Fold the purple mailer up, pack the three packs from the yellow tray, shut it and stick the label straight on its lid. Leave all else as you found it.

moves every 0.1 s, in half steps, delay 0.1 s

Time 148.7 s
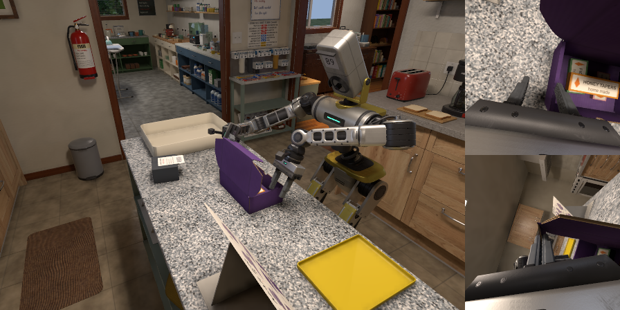C528 R499619504509474404452584474002e536648614 L539651463462590480453499588052e618582436

hold
R498502499500502500540
R498502499500502500540
R500502500498502499535
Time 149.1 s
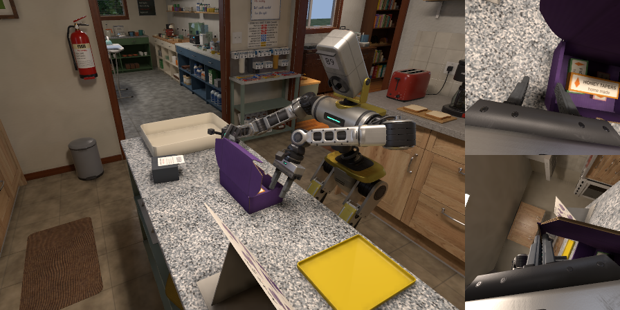C528 R498619504508474404451583473032e536648614 L539651463462590480453499588052e618582436

hold
hold
hold
R499504502 L503504499
R498508521 L503486499
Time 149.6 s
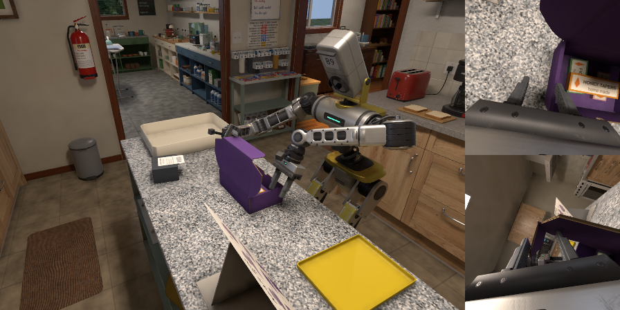C528 R499619505508473404451583473052e536649614 L539651463462590480453499588052e618582436

R496514543502500501500 L503468499
R495516556 L498454499
R495512554502498505500 L498452499500504500500
R491498538516488531500 L494448490496532503500
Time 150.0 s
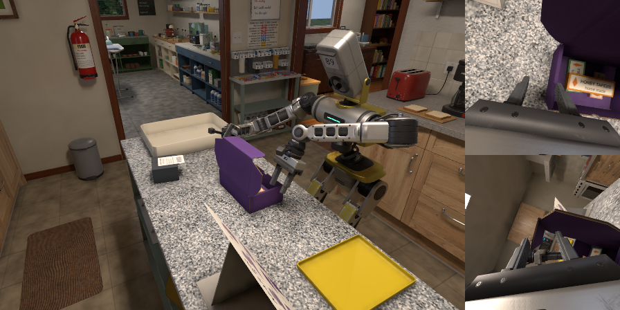C528 R498622514508474404451583474052e539649622 L539644463462590480453500588052e620579437

R486482522531478557500 L490442481494562508500
R482474518538472570500 L488440476492574511500e554512474
R479476518539472572500 L490440477492578511500
R478482516539472572500 L489440478490578511500
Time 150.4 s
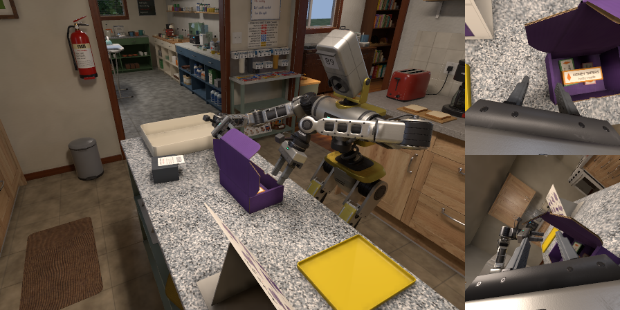C528 R494618519529504404423560479052e529632617 L537631459451587495496503600052e631582431

R479490509540472570500 L490444477490578511500
R480496503540474570500 L484446478490578511500
R480500499539474572500 L477452479492578511500
R477504497540474570500 L459466479493576510500
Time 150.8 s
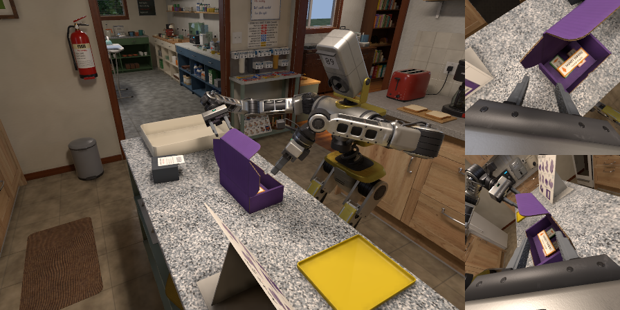C528 R490616521533549419406519473052e524614606 L534618454449584520552512585052e631587430

R476506494537474567500 L444482478491572509500
R478504495531478557500 L449500485491558509500
R481502497524484544500 L465512489495538506500
R490500497514490525500 L483512493498518504500
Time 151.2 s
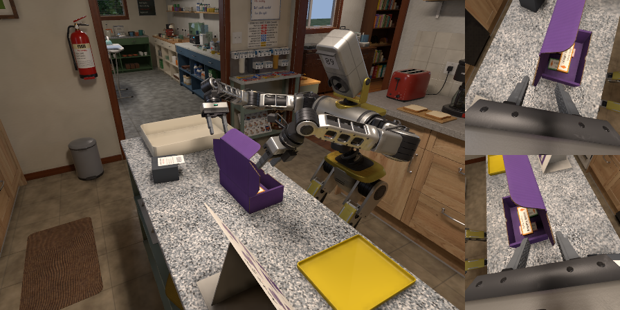C528 R485617520515579440411484456052e523603598 L524616450458582538584519551052e615590435

hold
L498502499499500502500
hold
L501500498
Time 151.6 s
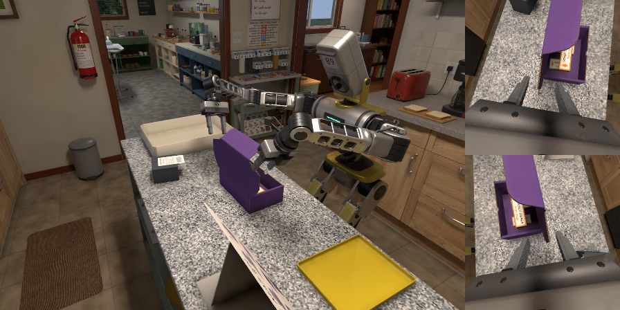C528 R484617520511582444414480453052e523603598 L523617449459582540586521546052e615591435

hold
hold
R503502499 L501500498
hold
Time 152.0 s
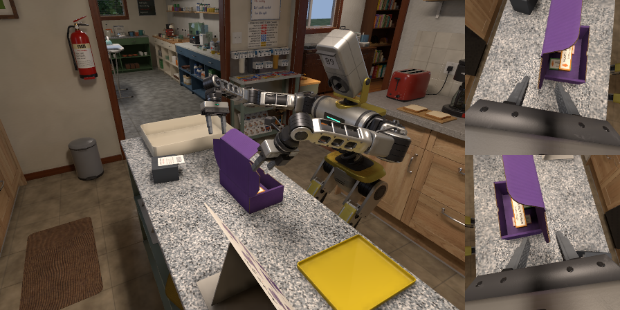C528 R484617520511582444414480453052e523603598 L523617449459582540586521547052e615591435

hold
hold
R502520488 L492520511
R505540473500498500500 L484540521500498500500
R506550467 L480550526e495508502
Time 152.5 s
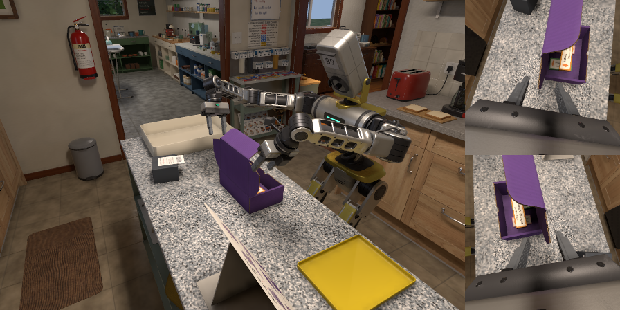C528 R485620518511582444414480453052e523605597 L522620451459582540586521547052e614592435

R505546469499498502500 L480546526500496500500e492508503
R507538474 L484536523
R504528479500498500500 L490530515
R501514489 L496516507
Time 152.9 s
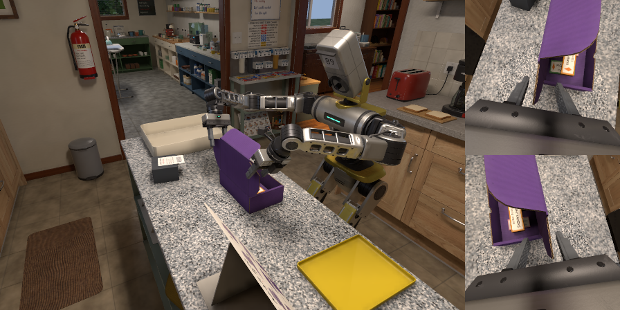C528 R486629512512582444415479452052e523609594 L518629456458582539585521548052e612594435

hold
hold
hold
R509502505500500500460 L507502504500500500460
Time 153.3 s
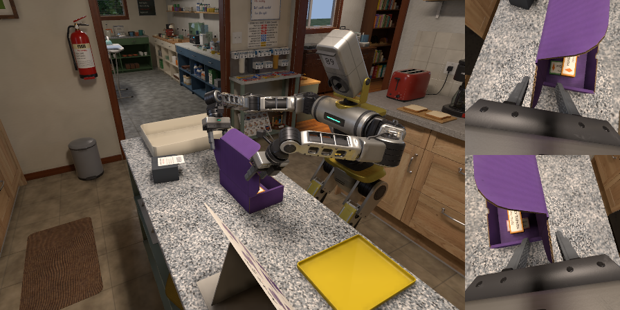C528 R486631511512582444415479451052e523609594 L518630456458582539585521549052e612595435

R516504508500500500460 L515504510500500500460
R511502508500500500460 L511502508500500500460
R504500502500500500486 L504500502500500500487
hold
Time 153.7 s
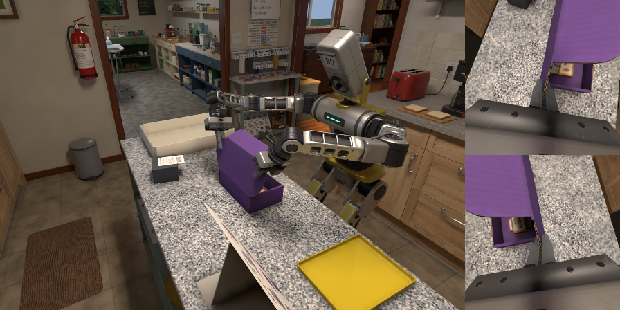C528 R488631512512582444415479451002e523610597 L520631457458582539585521549002e614595434

hold
R500500500 L500500500
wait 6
R502500501496514498500 L499502502502486501500
R504500502495530497500 L501502503505470503500
R508500502491544495500 L504502505506456505500
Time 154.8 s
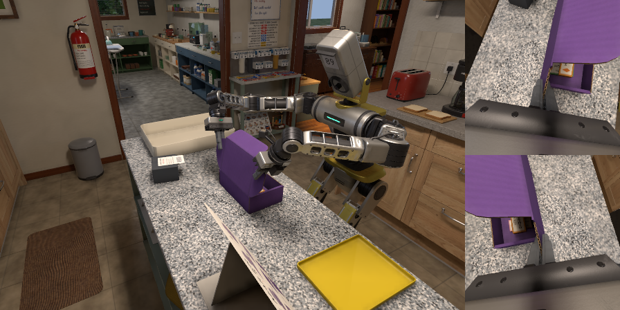C528 R488631512508581442411480458002e523612600 L520631458454581537581520555002e617594433

R509502500489554494500 L506502505509446505500
R509502500489560494500 L505502507511442506500
R509502500490562493500 L503504508511440506500
R508502497490562493500 L500504509511440506500
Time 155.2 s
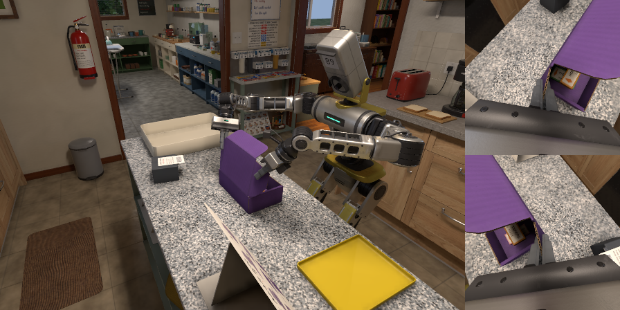C528 R490632513486576437402481499002e524614611 L521631459439576521551519584002e625590430

R507502495490560493500 L500502509512440504500e500460513
R507502495489560494500 L497502510511440506500e488460519
R505502494489560494500 L495504509511442506500e475470521
R505502491489560494500 L492504507511442506500e466478523
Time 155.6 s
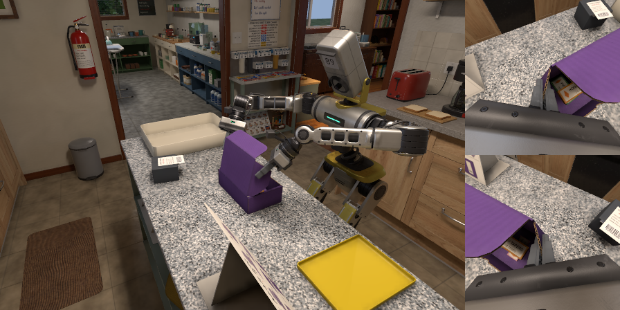C528 R492632512461572443411488545002e524613611 L521631461430572497508512599002e623583434

R504502488489560494500 L492504507511442506500e459482526
R506502489486560497500 L491504509511442510500e453486530
R506504492484558501500 L493506510509444514500e452492531
R508508493479550509500 L495510509502454522500e457500527
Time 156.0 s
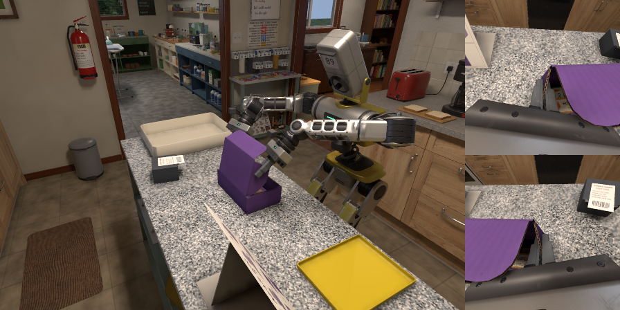C528 R493632510440569458440497580002e523613602 L520632462432568472465503593002e614579440

R511514497476538519500 L500516509496466529500
R516522504475518534500 L507524508486484540500
R521526507478502547500e502514526 L514530507477500544500
R523522499485494537500e497444510 L512526506478506534500
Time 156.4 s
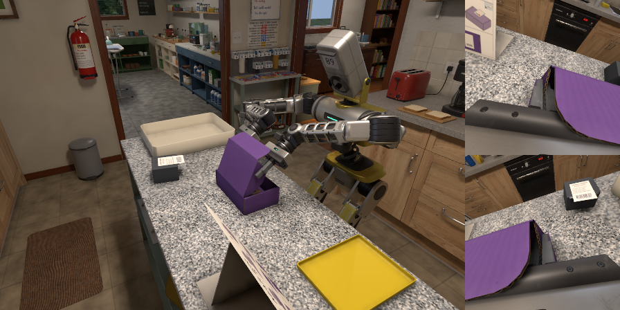C528 R495635510422551464460504591002e524618600 L520634464426551456447496585002e610582441

R515516497492496520500e497386489 L506518505486506518500
R514514491495494513500e507362461 L502514505490504511500e485504508
R507512499498496512500e521360446 L499512506491504509500e481492515
R500508504500496509500e521406459 L499510506494504503500e486492513
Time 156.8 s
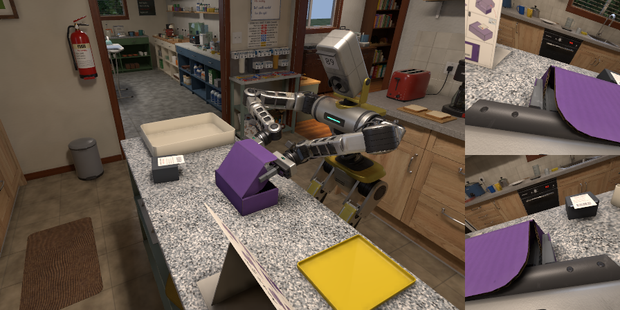C528 R498639511414529459458504591002e524599599 L523638464417529453450496587002e608587440

R496504503e512462486
L495504504499502497500
hold
hold
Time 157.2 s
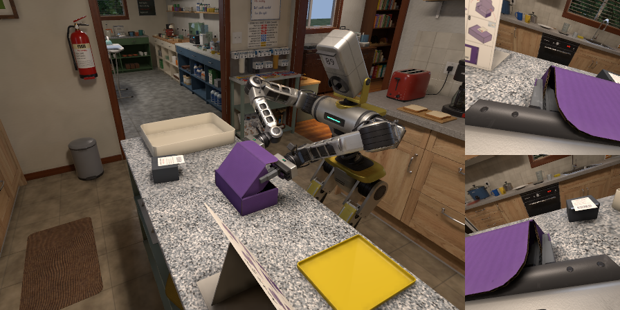C528 R498639512413525457456502590002e527587594 L523639465415525454452497587002e606586442

R498502499501500498540
R498502499501500498540
R498502499501500498540
R498502499501500498540
R498500499500500500540
R497498501500500500532
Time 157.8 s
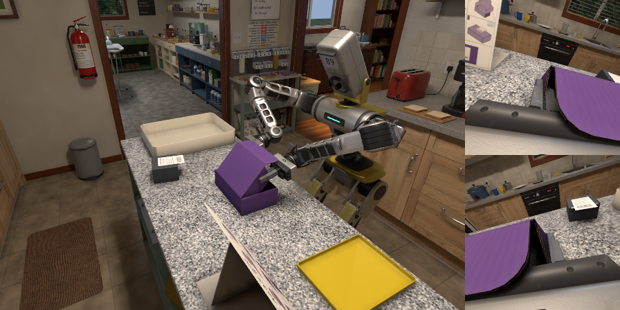C528 R498640512414526457456502590042e527587594 L523639465415525454452497588002e606586442

hold
hold
R502498501
R525492513
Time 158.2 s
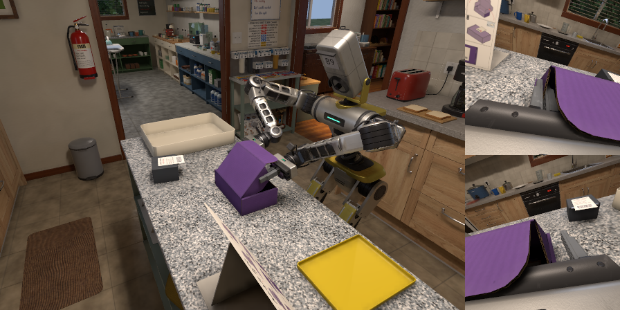C528 R498640512414526457456502590070e527587594 L523639465415525454452497588002e606586442

R551484527
R559482538501502498500e505482512
R550482542503502495500e509472523
R518488552508500484500
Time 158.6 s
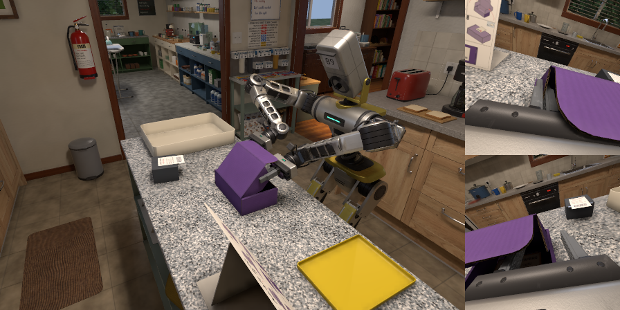C528 R507637517414527457456503590070e527585596 L523639465415525454452497588002e606586442

R482494565513500475500
R466496570515500472500
R467494564517498471500
R475472534527480478500e534494586
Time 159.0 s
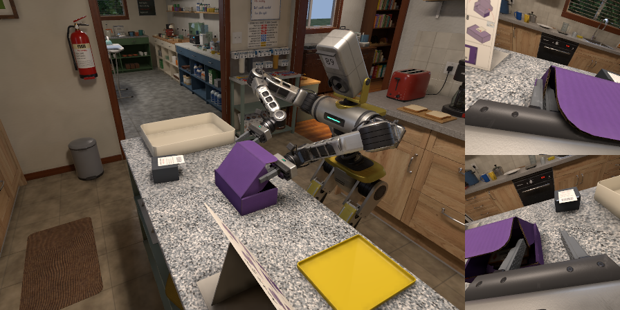C528 R506635532421547461456501590070e533581621 L523639465415525454452497588002e606586442

R485448503539458486500
R492438485543448491500
R498440478543444491500
R504450466544444489500
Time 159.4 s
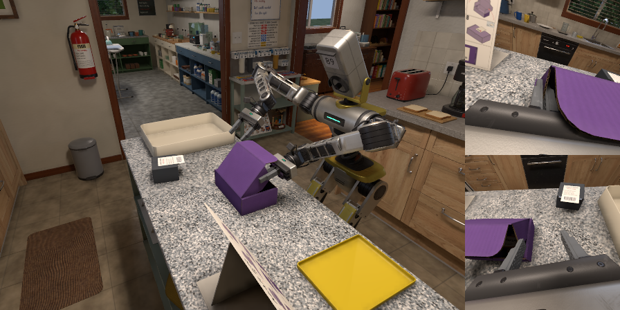C528 R503624533439566456431484571070e540574628 L523639465415525454452497588002e606586442

R516470443544444489500
R530490421543444491500
R535502412543446491500
R535504412540450492500
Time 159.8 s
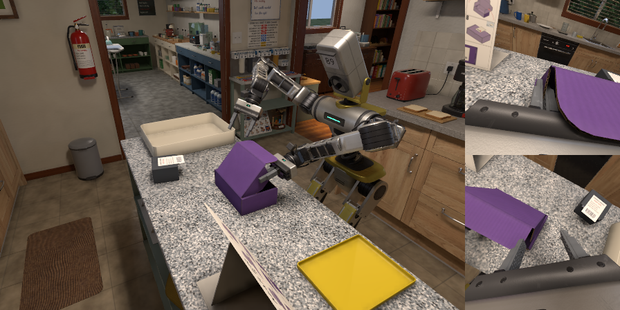C528 R507618519463584460408473529070e537568609 L523639465415525454452498588002e606586442

R536504413539450491500
R534504414539450491500
R531506415540450492500
R529510423538452493500
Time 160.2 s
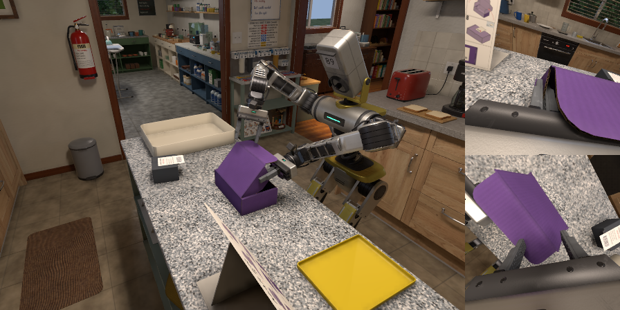C528 R515619500482596478404478485070e537570579 L523639465415525454452498588002e606586442

R522516440532458494500
R511516461522468496500
R502510483511484497500
R499502497
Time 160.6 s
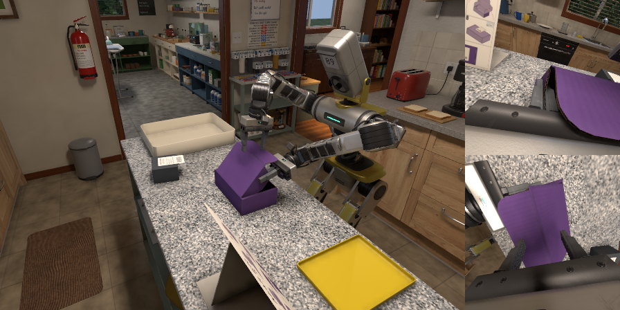C528 R519622488491599495412490454070e542575560 L523639465415525454452498588002e606586442

hold
R498500499499500502500
R498504499 L498504499501498498540
R498510499 L498504499501498498540
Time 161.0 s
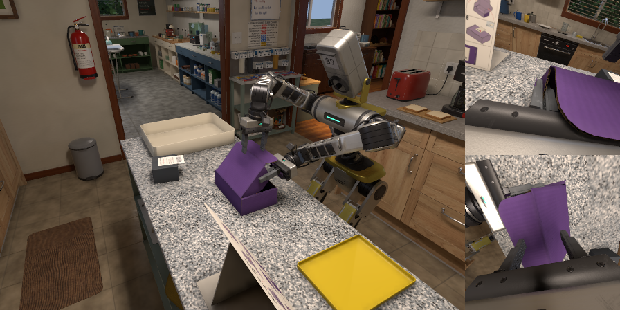C528 R519622488491599495412490454070e542575560 L523639465415525454452498588003e606586442

R497512501 L512496504500500500540
R499508502 L543486520500500500540
L568480526502500496533e522478493
L571484506506500488500e546472481
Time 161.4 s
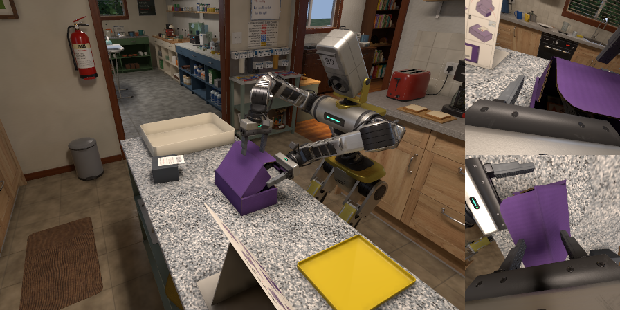C528 R519624488491599495412490454070e541576561 L529638469415526455452497588090e609584441

R504502502 L562494472514500478500e579476465
R512506504 L549506440521500468500e613490448
R515508506 L527516426526502464500e613516448
R509508505 L494528434527504469500e570524469
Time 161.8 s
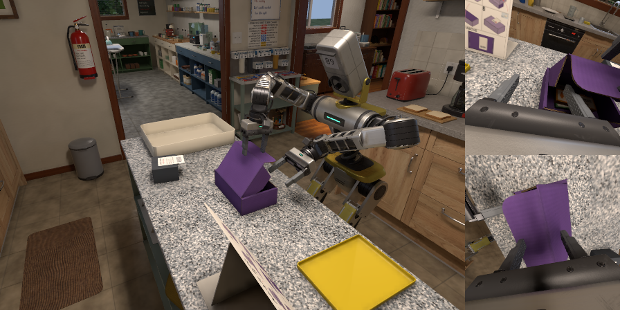C528 R520624489491599495412490454070e541575562 L541637461422547460452496588090e630583431

R500510500 L463540449525506477500e522514489
R496510500 L442544465522504484500
R498508499 L436544476520504488500
L443538484516504490500
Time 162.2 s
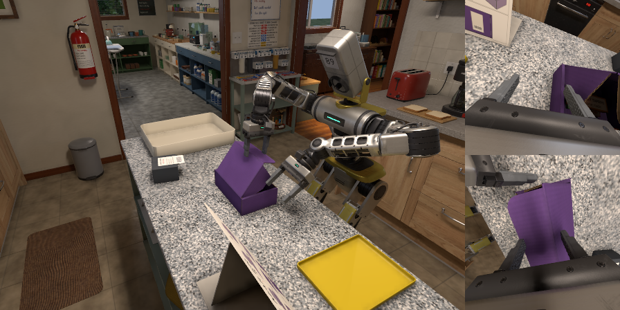C528 R521626489491599495412490454070e540576563 L533646451430565473454487588090e628586431

L459528488512502495500
R500502500 L479524496e482522500
L491524500e491526495
L496524500
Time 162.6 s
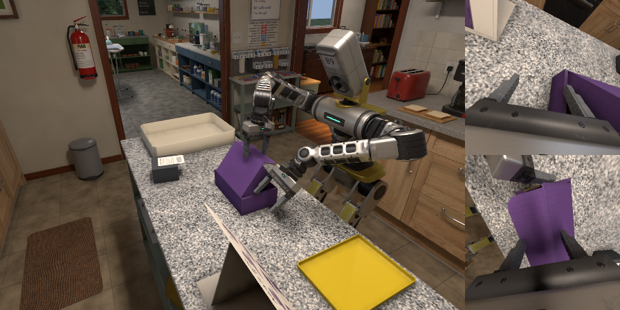C528 R521626489491599495412490454070e540576563 L525652449432570479455482587090e624590431

L496520500
hold
hold
hold
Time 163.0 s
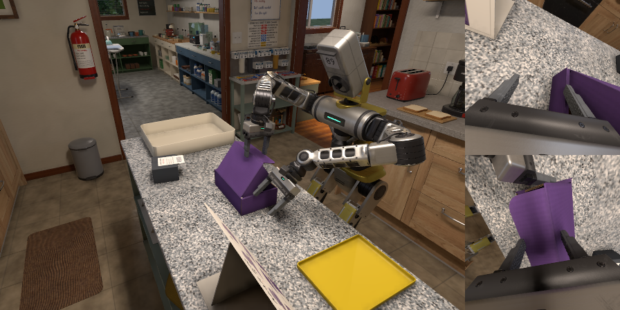C528 R521626489491599495412490454070e540576563 L525653449430568479455481587090e624592430

hold
hold
R496502500
R494502499
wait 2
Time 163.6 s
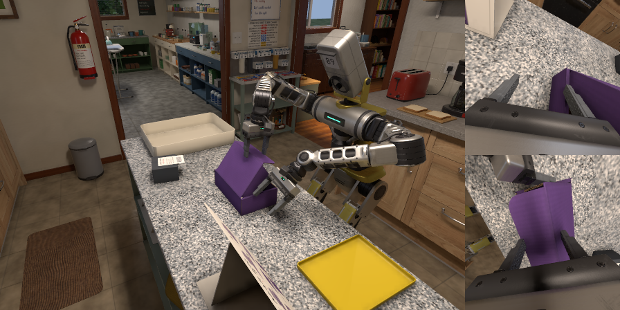C528 R521626489491599495412490454070e540576562 L525653449430568480456480587090e624592430

R498514499501500498500
R498526499502500496500
R498532499502500496500
R496532498502500496500
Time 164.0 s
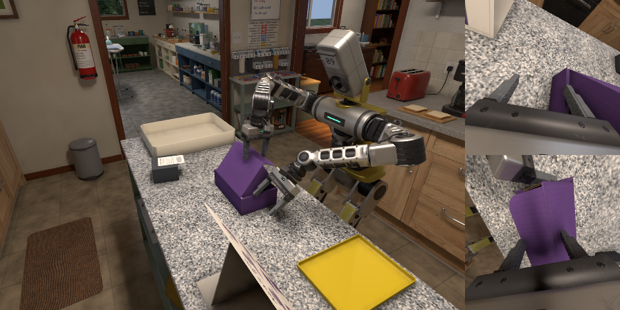C528 R521630489492600496412491454070e539578562 L525653449430568480455480587090e624592430

R490532497503500495500
R488530494504500493500
R486530493504500493500
R484530492503500495500
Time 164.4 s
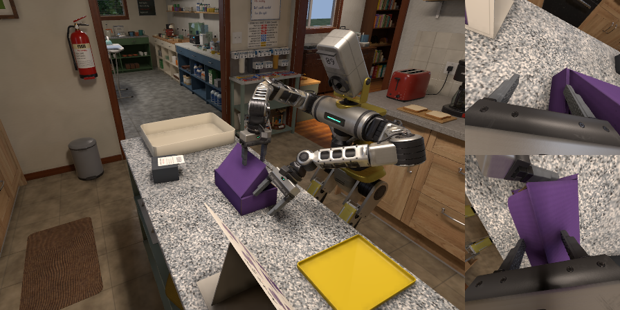C528 R519636489497600498411496454070e539583559 L525653449430568480455480587090e624592430

R482532491500500500500
R484532492497500505500e498506499
R489530494494500512500
R495530497490500520497
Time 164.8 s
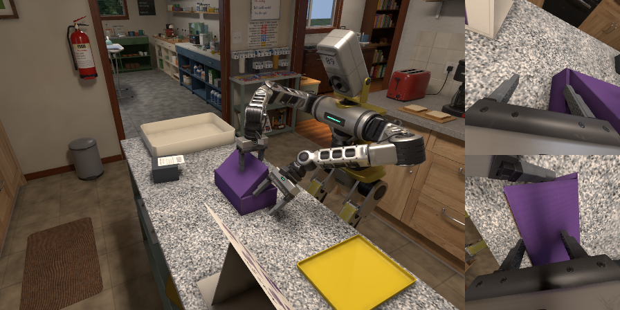C528 R517641487493600496411492454071e539584559 L524653449430568480455480587090e624592430

R500532500489500521500
R505530503490500520490
R511530506493500514500
R518528509497500505508
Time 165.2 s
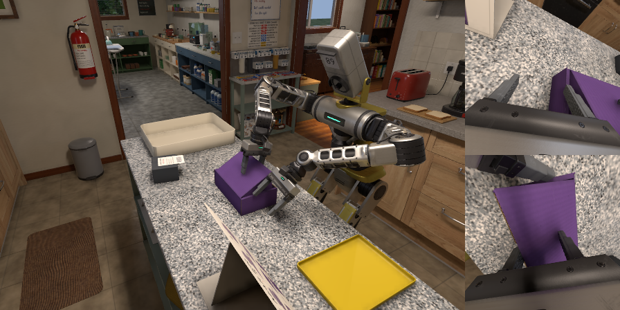C528 R517646488477597488414474456062e537580565 L524653449430568480455480587090e624592430

R525518513505500491500
R525508513510500480500
R525510513513498475500
R523516512513498475500
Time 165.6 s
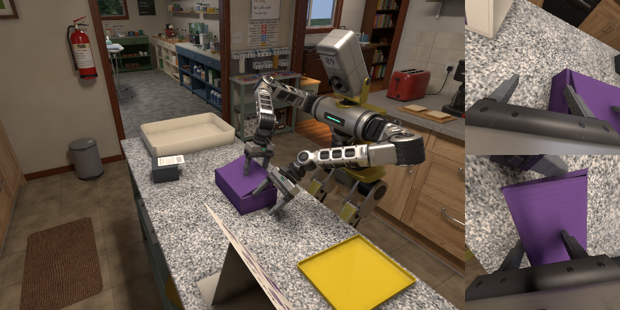C528 R522648490486599492412484455070e536582565 L524653449430568480456480587090e624592430

R520522508512500477500
R515524506511500479500
R508524502507500486500
R504520500
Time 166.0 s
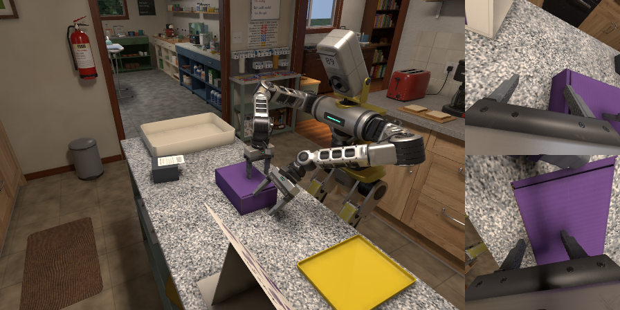C528 R524652492499600499411498454070e535586563 L524653449430568480456480587090e624592430

R503514499
hold
hold
R503488499502498496500 L502494496
R503466499 L502472496
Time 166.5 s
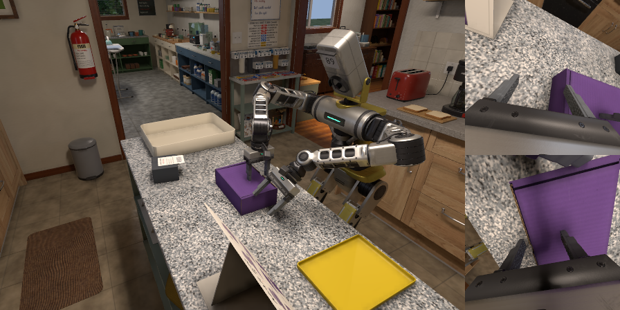C528 R525653492499600499411498454070e535586562 L524653449430568480455480587090e624591430

R502448501 L503446495
R495446506499500502500 L505436496499500497500
R454462523494504512500 L517454498502502492500
R413482545488506523500e483472563 L529472501507504486500e521474502
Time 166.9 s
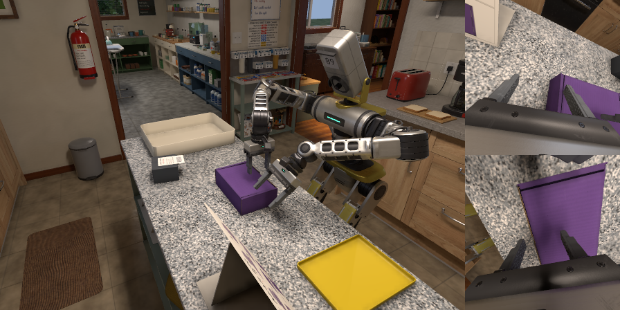C528 R524644492499600499411499454069e536583563 L525644448432570479455482587090e626587431

R394488555483506529500 L534480504509504482500
R394488555482504531500 L534480504511504483500
R394488555484506530500 L532482503512504481500
R394486555484506530500 L528482503513504480500
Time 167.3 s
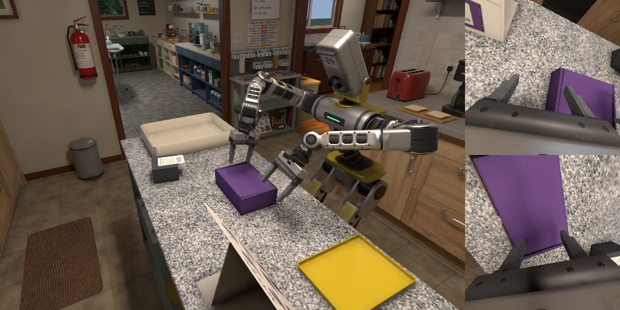C528 R500640504476596487413473460069e531578583 L533638448441580487455481587090e632583431

R396486556483506532500 L522486505514506478500
R396486556483506532500 L514490503514506478500
R396486556483506532500e496504559 L506494501514506478500
R393486557483506529500e499508554 L502496501514504478500
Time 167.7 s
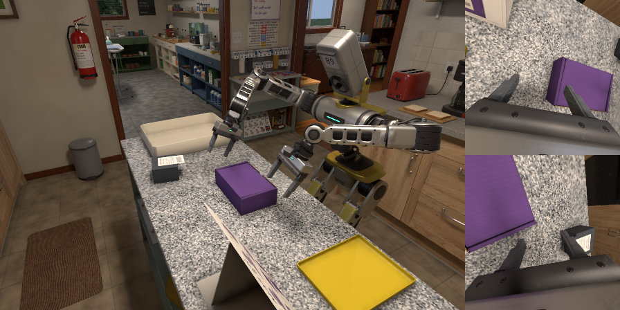C528 R477637517453585477420448469069e530579597 L537635449454589498456479587090e631582431

R396484556483504529500e496516550 L495498502514504478500
R398486557483506532500e491534552 L491500500514506478500
R410506555484506530500e488544545 L491500500514506478500
R429530549487504525500 L491500500514506478500
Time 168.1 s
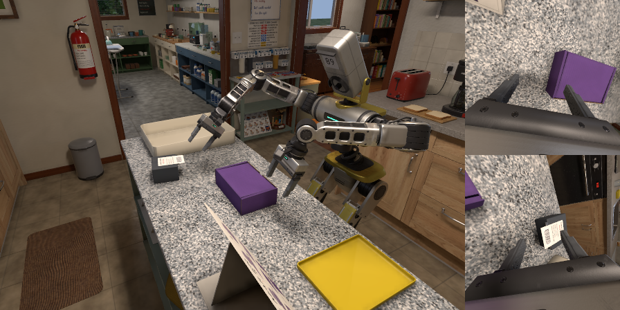C528 R454634529434569469434428480069e528585608 L536634449470595510456477587090e623583434

R465546529493502514500 L491500500512504481500
R496554512 L493500501509502487500
R508536502
hold
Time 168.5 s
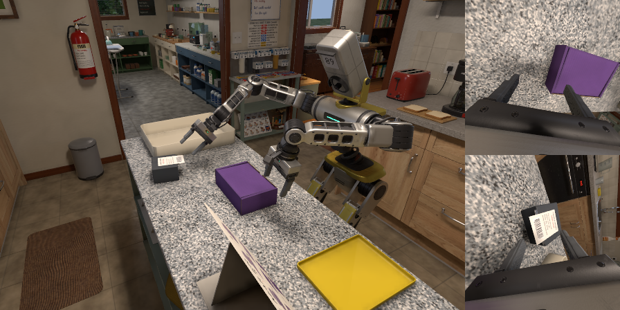C528 R448644535428561467440421484069e527591611 L534634449483597518455476586090e616584437

L500500500500500500500
hold
hold
hold
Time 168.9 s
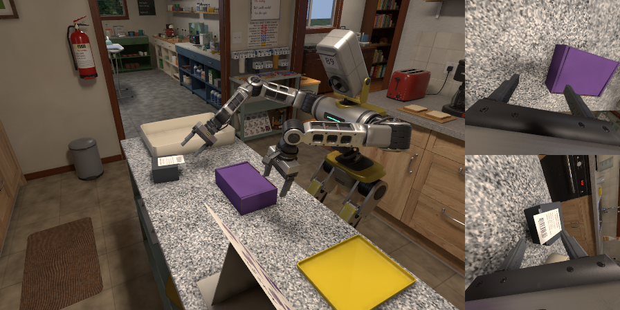C528 R449644535428561467440421484069e527591611 L534634449483597518455476586090e616584437

hold
R502500501
R502498501
R502498501
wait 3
